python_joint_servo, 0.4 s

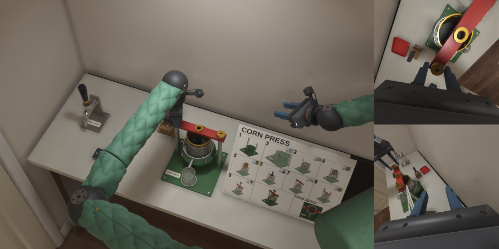R joints 101 51 -128 123 9 -34 -89, 753 -142 1137, 69 45 -56, 54 -84 -1, 44. L joints 62 39 -67 89 68 -93 121, 855 219 1059, 0 0 -100, -97 25 0, 39. Torso joints 902. Base. Camera -145 404 2482, 56 -12 -82, -23 -97 -1
right.servo_j([1.769, 0.884, -2.231, 2.152, 0.166, -0.602, -1.548])
right.gripper.move(0.044)
left.servo_j([1.075, 0.672, -1.165, 1.561, 1.182, -1.630, 2.112])
left.gripper.move(0.039)
torso.move(0.902)
base.move(0.000, 0.000, 0.000)

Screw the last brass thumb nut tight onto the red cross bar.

left.servo_j([1.072, 0.673, -1.164, 1.565, 1.174, -1.629, 2.128])
left.gripper.move(0.024)
